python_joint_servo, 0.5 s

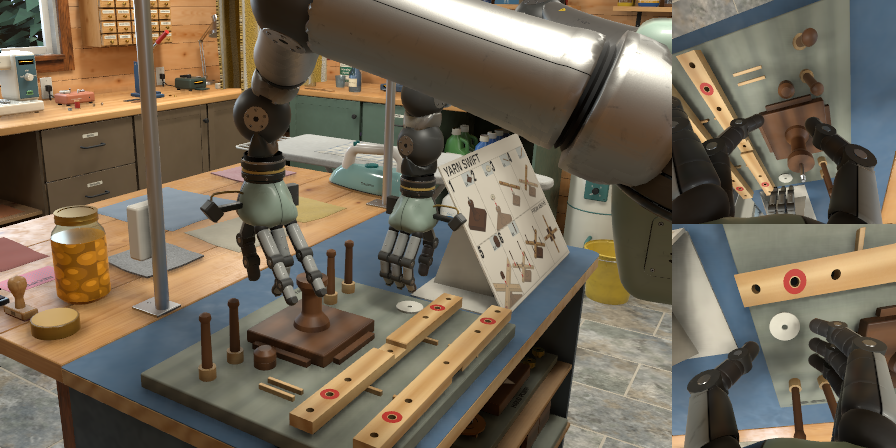R joints 111 51 -126 120 -67 1 80, 448 -272 92, 1 0 -100, 25 97 0, 56, tips 0 -38 145, 23 36 147, 0 36 147, -23 36 147. L joints 110 5 -117 79 -69 24 -47, 579 16 169, 0 0 -100, 87 -50 0, 46, tips 0 33 145, 23 -103 129, 0 -30 147, -23 -103 129. Torso joints 810. Base. Camera 126 819 548, 38 -87 -31, -92 -40 2
right.servo_j([1.934, 0.890, -2.191, 2.097, -1.170, 0.018, 1.400])
right.gripper.move(0.056)
right.move_thumb(0.000, -0.038, 0.145)
right.move_index(0.023, 0.036, 0.147)
right.move_middle(0.000, 0.036, 0.147)
right.move_ring(-0.023, 0.036, 0.147)
left.servo_j([1.923, 0.093, -2.041, 1.377, -1.204, 0.426, -0.812])
left.gripper.move(0.046)
left.move_thumb(0.000, 0.033, 0.145)
left.move_index(0.023, -0.103, 0.129)
left.move_middle(0.000, -0.030, 0.147)
left.move_ring(-0.023, -0.103, 0.129)
torso.move(0.810)
base.move(0.000, 0.000, 0.000)

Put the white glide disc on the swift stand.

right.servo_j([1.909, 0.883, -2.195, 2.084, -1.154, 0.000, 1.394])
right.move_thumb(0.000, -0.037, 0.145)
left.servo_j([1.877, 0.087, -2.059, 1.362, -1.176, 0.392, -0.815])
left.move_index(0.023, -0.102, 0.130)
left.move_middle(0.000, -0.031, 0.146)
left.move_ring(-0.023, -0.102, 0.130)
